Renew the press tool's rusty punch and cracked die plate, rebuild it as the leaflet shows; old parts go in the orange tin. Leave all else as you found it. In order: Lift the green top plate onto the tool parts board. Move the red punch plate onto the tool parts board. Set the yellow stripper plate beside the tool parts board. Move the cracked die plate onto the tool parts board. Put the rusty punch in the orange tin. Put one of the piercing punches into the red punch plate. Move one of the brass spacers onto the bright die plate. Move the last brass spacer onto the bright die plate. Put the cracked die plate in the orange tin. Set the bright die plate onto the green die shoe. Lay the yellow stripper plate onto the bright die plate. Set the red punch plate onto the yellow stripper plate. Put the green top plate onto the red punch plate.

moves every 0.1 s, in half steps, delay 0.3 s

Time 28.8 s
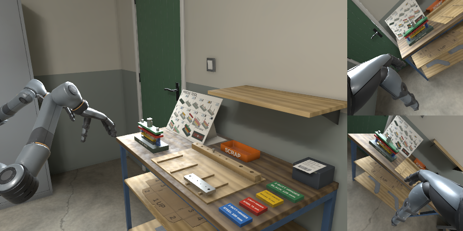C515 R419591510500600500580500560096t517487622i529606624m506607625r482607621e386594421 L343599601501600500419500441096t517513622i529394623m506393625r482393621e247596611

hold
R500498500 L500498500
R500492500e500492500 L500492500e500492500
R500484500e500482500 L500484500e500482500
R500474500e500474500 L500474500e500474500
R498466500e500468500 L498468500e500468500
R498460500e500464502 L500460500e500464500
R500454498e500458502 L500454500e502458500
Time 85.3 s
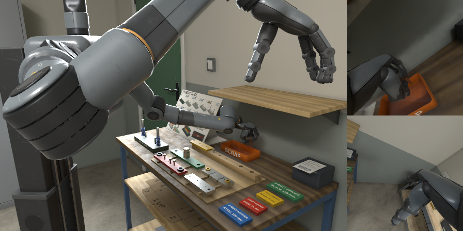C515 R551515373500600500600500493096t517487622i529606623m506607625r482607621e467518327 L597625569518598510417521448002t517468607i525444609m506455563r486458556e481568535

hold
L500504500
L500514500
L500526500
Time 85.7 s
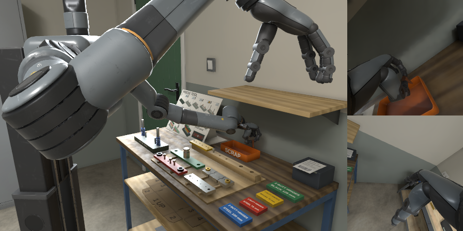C515 R551515373500600500600500493096t517487622i529606623m506607625r482607621e467518327 L597625569519598510418521448002t517468607i525444609m506455563r486458556e482567535

L500536500500502500500
L500540502
L500534502
L500528500t502495499i500505498
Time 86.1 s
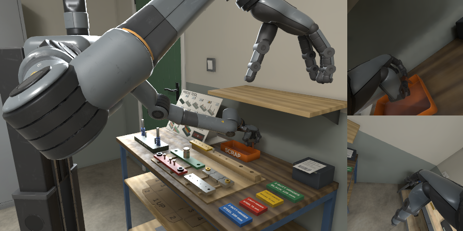C515 R551515373500600500600500493096t517487622i529606623m506607625r482607621e467518327 L597631569519598510417521448002t517468607i525444609m506455563r486458556e484567533

L500516500t501498499i500502499
L498506500t500501500i500499500
Lt500502500
Lt500502500i500498500
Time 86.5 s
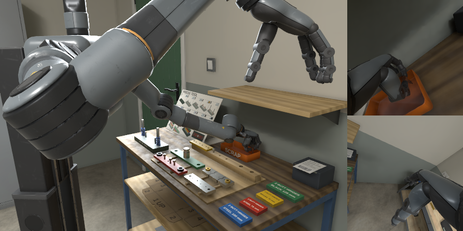C515 R551515373500600500600500493096t517487622i529606623m506607625r482607621e467518327 L598637569519598510417521448002t517468607i525444609m506455563r486458556e487566530

Lt500502500i500498500
Lt500505500i501494499m500500502r500501502
Lt500503500m500501506r500501505
L498498500t501500500m500502507r500501505
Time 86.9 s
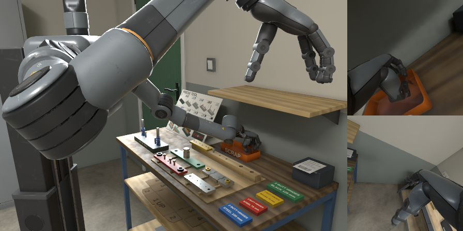C515 R551515373500600500600500493096t517487622i529606623m506607625r482607621e467518327 L597637569519598510417521448006t517471607i525442609m506455563r486458556e487566530

L488490500t501501500i501495500m500501507r500501505
L471482499m500500506r500501505
L445482498499500504500t500501500r500501505
L420488496495500507500e408526543
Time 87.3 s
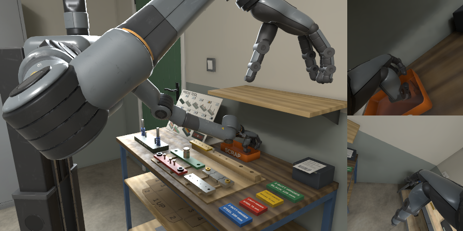C515 R551515373500600500600500493096t517487622i529606623m506607625r482607621e467518327 L597636569519598510417521448010t517473607i526436608m506457570r487459562e485567531

L406490499492500512500e402518544
L402490499490500514500m500500501e409510539
L402492499491500516500e413502534
L402494497491500516500
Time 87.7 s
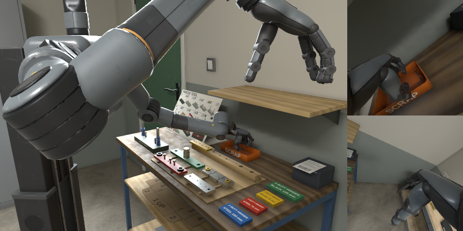C515 R551515373500600500600500493096t517487622i529606623m506607625r482607621e467518327 L581633569514599508416516448013t517474607i526433609m506456574r487460566e466572539

L404494499490500514500
L408496498492500512500
L427500499
L449504499499500504500
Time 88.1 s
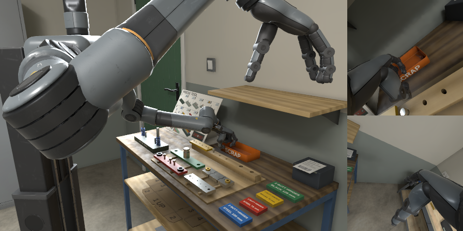C515 R551515373500600500600500493096t517487622i529606623m506607625r482607621e467518327 L559631569504600501415504447013t517474607i526433609m506457575r487460566e448573546

L474504501498500502500
hold
L500502500
hold
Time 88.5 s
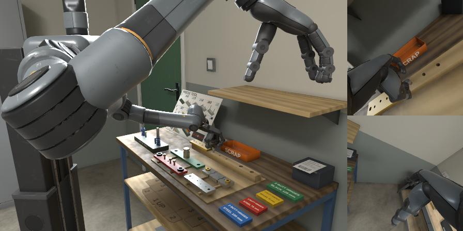C515 R551515373500600500600500493096t517487622i529606623m506607625r482607621e467518327 L547631569501600500415501447013t517474607i526433609m506457575r487460566e437572547

hold
hold
L500508500
L500516500
L500520498
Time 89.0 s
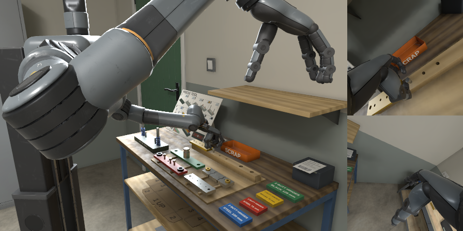C515 R551515373500600500600500493096t517487622i529606623m506607625r482607621e467518327 L547631569501600499415500447013t517474607i526433609m506457575r487460566e437572547

L500516500t500497500i500502500
L500510500t500495500i500505500
L500506500
L500502500i500505500
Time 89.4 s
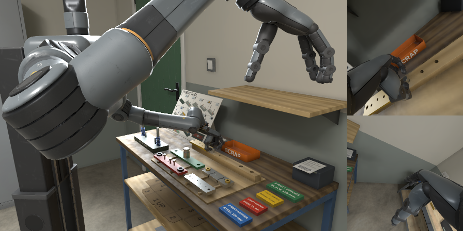C515 R551515373500600500600500493096t517487622i529606623m506607625r482607621e467518327 L547635569501600499415500447012t517474607i526433609m506457575r487460566e438572546

Li500505500
Lt500499500i500505500
Lt500498500i500504500
Lt500497500i500503500
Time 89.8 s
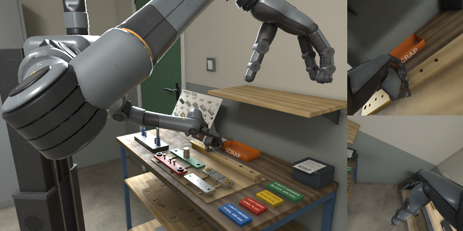C515 R551515373500600500600500493096t517487622i529606623m506607625r482607621e467518327 L547635569501600499415500447005t517469608i525439609m506457575r487460566e438573546

Lt500500499i500501499
Lt501498498i500503498m500500498r500500498
Lt501496498i500505497m500500497r500500497
L500496500t501495498
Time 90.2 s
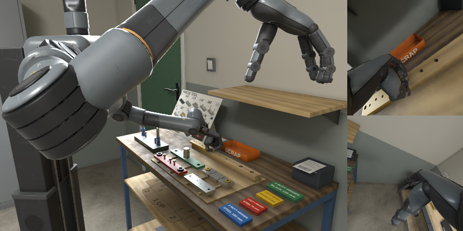C515 R551515373500600500600500493096t517487622i529606623m506607625r482607621e467518327 L547635569501600499415500447002t517468608i525442609m506457575r487460566e438573546

L500480500t501494498i500506498m500500497r500500497
L500462500m500500497r500500497
L498448500m500500497
L498440500498500502500t501494498m500500497r500500497
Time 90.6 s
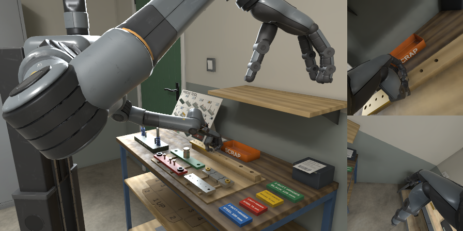C515 R551515373500600500600500493096t517487622i529606623m506607625r482607621e467518327 L547634569501600499415500447001t517468607i525443608m506456572r487460563e438572546

L489442496
L474452490m500500497r500499497e470484516
L444468482
L418480474m500500497r500499498
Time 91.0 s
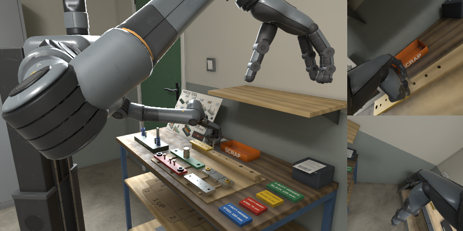C515 R551515373500600500600500493096t517487622i529606623m506607625r482607621e467518327 L546622569500600499415499447001t517468607i525444609m506456568r487460560e436570549

L401488469
L396488466
L396490466m500499498r500499499
L398494466500500500500
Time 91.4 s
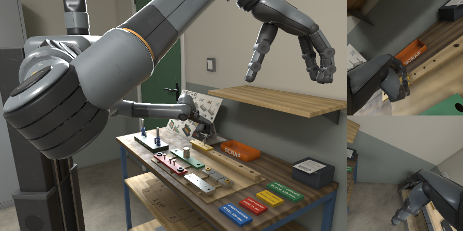C515 R551515373500600500600500493096t517487622i529606623m506607625r482607621e467518327 L530616564500600499415500447001t517468607i525444609m506456565r487459557e419567548

L407506470e412464461
L416522473e425464459
L420542472e436472449
L424556475e445478441
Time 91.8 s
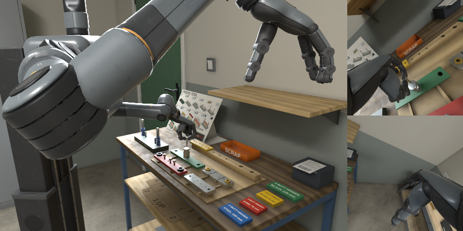C515 R551515373500600500600500493096t517487622i529606623m506607625r482607621e467518327 L509615557501600500415501447001t517468607i525444609m506455563r487458557e398560540

L439554478500500500500e461484450
L456540484
L478522492
hold
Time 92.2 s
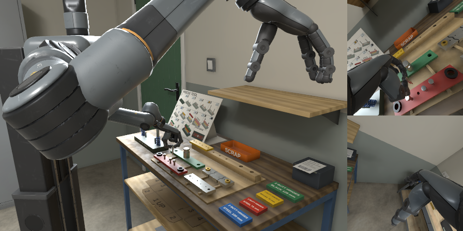C515 R551515373500600500600500493096t517487622i529606623m506607625r482607621e467518327 L493625552500600500415500447002t517468607i525444609m506455563r486458556e386555528

hold
hold
hold
L500500500
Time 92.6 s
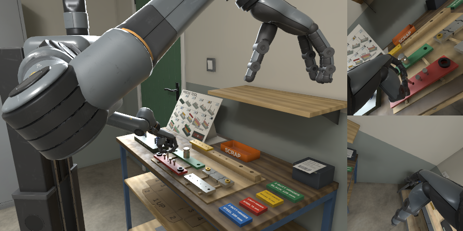C515 R551515373500600500600500493096t517487622i529606623m506607625r482607621e467518327 L490628551500600500415500447002t517468607i525444609m506455563r486458556e384554526

L500502502
L500506502
L500510500
L500512500
L500510500
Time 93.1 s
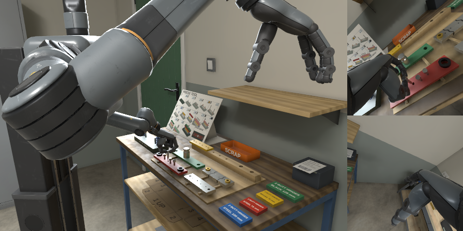C515 R551515373500600500600500493096t517487622i529606623m506607625r482607621e467518327 L490629551500600500415500447002t517468607i525444609m506455563r486458556e384554526

L500510500
L498512500
L498512500
L500510500
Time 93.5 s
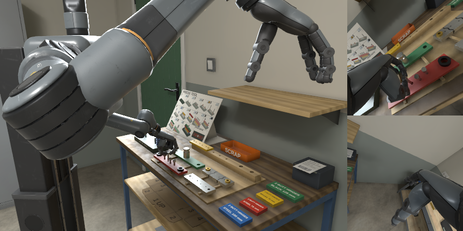C515 R551515373500600500600500493096t517487622i529606623m506607625r482607621e467518327 L490631551500600500415500447002t517468607i525444609m506455563r486458556e385555525

L500510500
L500510500
hold
hold
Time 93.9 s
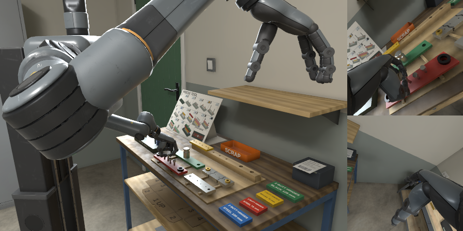C515 R551515373500600500600500493096t517487622i529606623m506607625r482607621e467518327 L490634551500600500415500447002t517468607i525444609m506455563r486458556e386556524

L500500500t502495499r500499500
L500502500t501498500i500503499
Lt500501500i500499500r500501500
L500496500r500501500
L500480500
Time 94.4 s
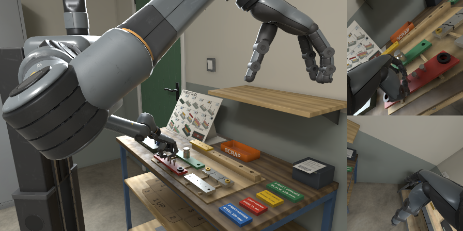C515 R551515373500600500600500493096t517487622i529606623m506607625r482607621e467518327 L490635551500600500415500447002t517468607i525444609m506455563r486457556e386557524

L504464497t500501500i500499500
L517460491t500503500i500497500
L533464482t500510500i501488499m500501504r500501504
L557480467i501488500m500500506r500501505
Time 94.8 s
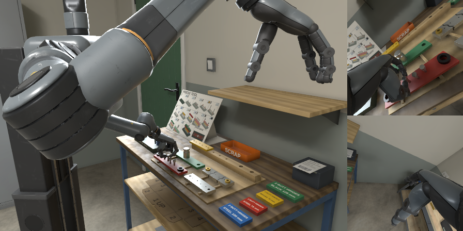C515 R551515373500600500600500493096t517487622i529606623m506607625r482607621e467518327 L490632551500600500415500447004t517469607i525442609m506455563r487458556e385556525

L575496456502500500500t501505500i501491500m500499507r500500507e556554504
L584510450502500498500m500500506r500501506e567560498
L586516448m500500505r500501505e574562491
L584520448502500498500m500501504e577558486
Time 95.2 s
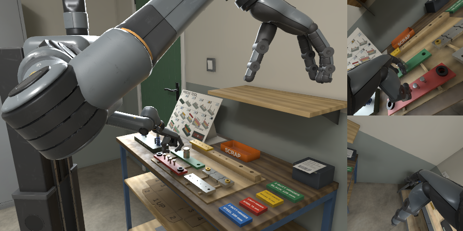C515 R551515373500600500600500493096t517487622i529606623m506607625r482607621e467518327 L499626546501600500415501447018t517478607i526431609m506456567r487459560e392563526

L584520450
L583520451502500498500m500500502
L579520453
L562520462
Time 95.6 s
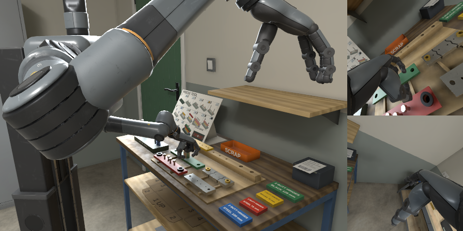C515 R551515373500600500600500493096t517487622i529606623m506607625r482607621e467518327 L518630534502600501416502446018t517477608i526430609m506456574r487460566e409575524

L544516474500500498500
L520508488
L505502495
hold
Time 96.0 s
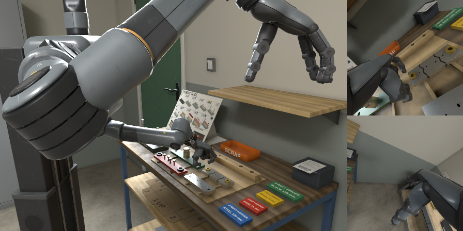C515 R551515373500600500600500493096t517487622i529606623m506607625r482607621e467518327 L533635525502600501416503447018t517477608i526430609m506456575r487460566e423581519

hold
L498508502
L496514503500502500500
L496516501
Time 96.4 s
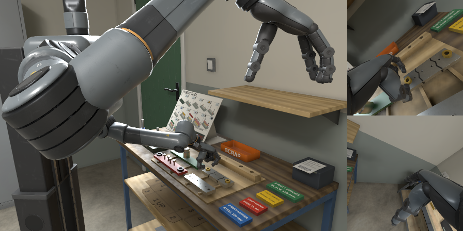C515 R551515373500600500600500493096t517487622i529606623m506607625r482607621e467518327 L535635524503600501416503446018t517477608i526430609m506456575r487460566e423582519

L498514500t500497500i500503500
L500508500t500492500i499508500
L500504500t500498500i500501500
Lt500497499i500502499m500500498r500500499
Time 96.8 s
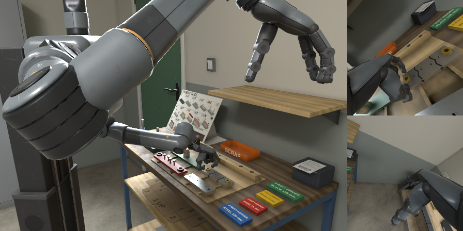C515 R551515373500600500600500493096t517487622i529606623m506607625r482607621e467518327 L534638524503600501415503447018t517477608i526430609m506456575r487460566e423582519

Lt500498499i500502498m500500497r500500497
L500502500i500503499
Lm500500497r500500497
Lt500498500i500502500m500500497r500500497
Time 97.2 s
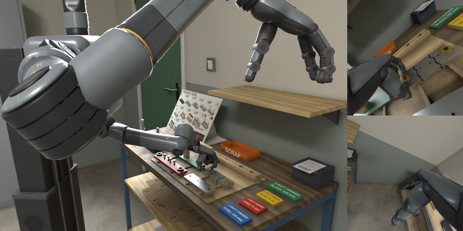C515 R551515373500600500600500493096t517487622i529606623m506607625r482607621e467518327 L534639524503600501415503447011t517473607i526433609m506456574r487460566e423582519

Lm500500497
Lt500498500i500502500m500500497r500500497
Lt500498500i500502500m500500497
L500500500m500500497r500499498
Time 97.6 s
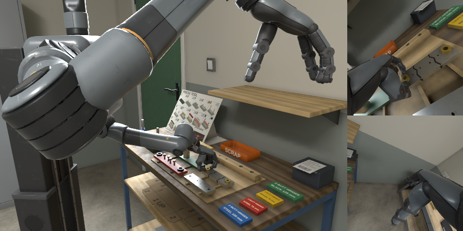C515 R551515373500600500600500493096t517487622i529606623m506607625r482607621e467518327 L534639524503600501415503447008t517471607i526436608m506456570r487460562e423582519

L498492500t501497499i500503499m500500497
L493482497r500499499
L479478487r500499499
L463480476r500499499e465490496
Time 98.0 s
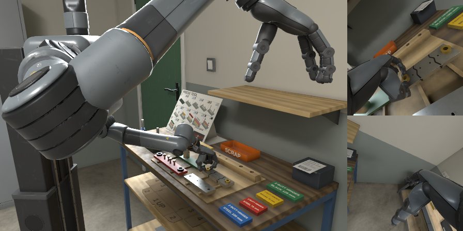C515 R551515373500600500600500493096t517487622i529606623m506607625r482607621e467518327 L534639524503600501415503447007t517470607i525437608m506456567r487459559e423582519

L445488465t500497500e452482503
L433496457e443476512
L434502459i500503499e446474506
L443508466e454478492
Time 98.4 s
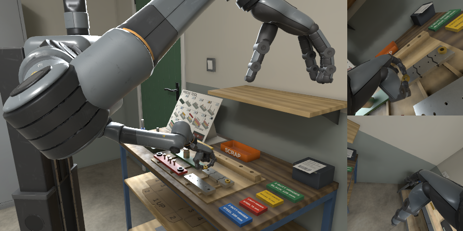C515 R551515373500600500600500493096t517487622i529606623m506607625r482607621e467518327 L529634521503600501415503447007t518470607i525437608m506456565r487458558e415579519

L461518477e470488489
L481526485e487496494
L493520495
hold
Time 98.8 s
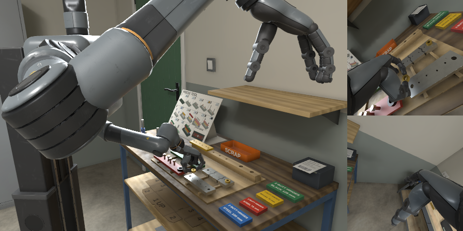C515 R551515373500600500600500493096t517487622i529606623m506607625r482607621e467518327 L515635513503600502415504447006t517469607i525437608m506456565r487458558e405575518

hold
hold
L500500500
L502500500
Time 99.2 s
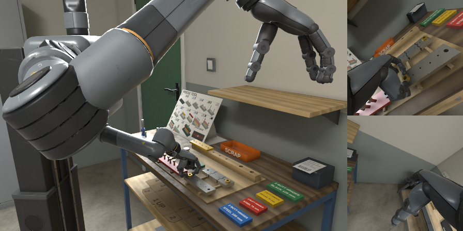C515 R551515373500600500600500493096t517487622i529606623m506607625r482607621e467518327 L514639511503600502415504447006t517469607i525437608m506456565r487458558e405575518

Lt500499500i500501500
L502498500t500501500i500499500
Lt500502500i500498500
L500498500t500502500i500498500
L500498500t500503500i500497500
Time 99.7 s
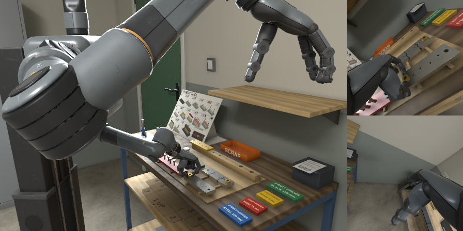C515 R551515373500600500600500493096t517487622i529606623m506607625r482607621e467518327 L514638511503600502415503447007t517470607i525437609m506456565r487458558e405575518

Lt500504500i500497500m500500502r500500501
Lt500504500i500497500m500501505r500501505
Lm500500506r500502506
L500496500t500503500i500498500m500500506r500501506
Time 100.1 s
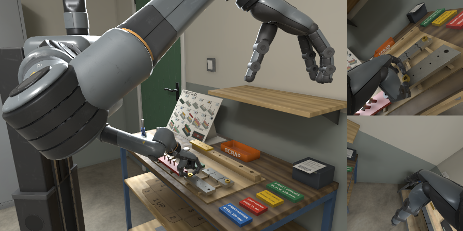C515 R551515373500600500600500493096t517487622i529606623m506607625r482607621e467518327 L514638511503600502415503447011t517472607i526434609m506456565r487458558e405575518

L502482500i500498500m500500505r500501504
L506470497r500500503
L521470492m500500502
L540480485
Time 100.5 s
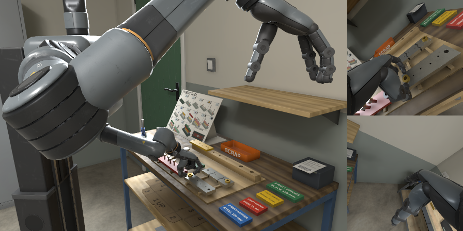C515 R551515373500600500600500493096t517487622i529606623m506607625r482607621e467518327 L514637511503600502415503447016t517476607i526431609m506456572r487460564e405575518

L563492476e567528508
L580504471e589532519
L588508470e596530503
L588506468e593526487
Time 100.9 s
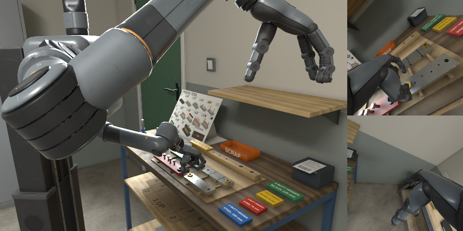C515 R551515373500600500600500493096t517487622i529606623m506607625r482607621e467518327 L520632509503600501415503447017t517477607i526430609m506456575r487460567e413579518

L585504466e596516501
L580506469e592510504
L563508478e570504493
L544508484e545502488
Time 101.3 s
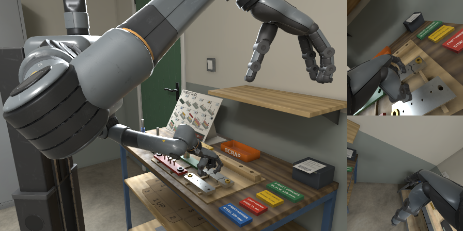C515 R551515374500600500600500493096t517487622i529606623m506607625r482607621e467518327 L539634501503600501415503447017t517477607i526430609m506456575r487460567e434584518

L521504492
L506502497
hold
hold
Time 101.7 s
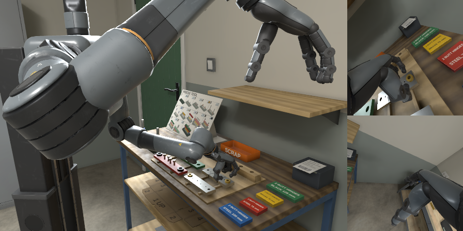C515 R551515373500600500600500493096t517487622i529606623m506607625r482607621e467518327 L551635497502600501415503447017t517477607i526430609m506456575r487460567e445585516

L498506500
L498512500
L498514500
L500512500t501497500i500503500
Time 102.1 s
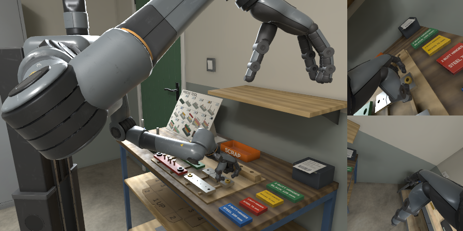C515 R551515373500600500600500493096t517487622i529606623m506607625r482607621e467518327 L552635496503600501415503447017t517477607i526430609m506456575r487460567e445585516

L500508500t500495500i499508500
L500506500i499505500
Lt500497500i500505500
Li499504500
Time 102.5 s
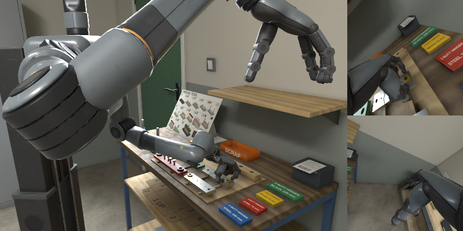C515 R551515373500600500600500493096t517487622i529606623m506607625r482607621e467518327 L551638496503600501415503447015t517476607i526431609m506456575r487460567e445585516

Lt500499500
Lt500501500i500501500
Lt501500500i500501499m500500499r500500499
Lt501498499i500503498m500500497r500500497
